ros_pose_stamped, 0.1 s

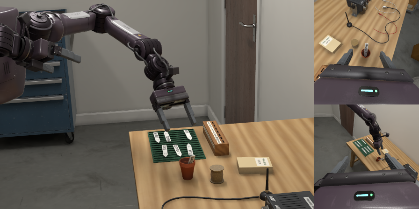R 315 105 395, 18 86 -48, 93 1 37, 110. L 545 353 169, 63 -34 -70, -47 -88 0, 83. Camera 1374 -916 771, -55 77 -33, 82 57 -4
right_pose: {position: {x: 0.3145, y: 0.1053, z: 0.3952}, orientation: {x: -0.536, y: -0.674, z: -0.454, w: 0.229}}
right_gripper: {position: 0.1100}
left_pose: {position: {x: 0.5450, y: 0.3531, z: 0.1691}, orientation: {x: 0.894, y: -0.225, z: 0.376, w: 0.096}}
left_gripper: {position: 0.0829}

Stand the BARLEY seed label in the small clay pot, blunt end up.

finished: true
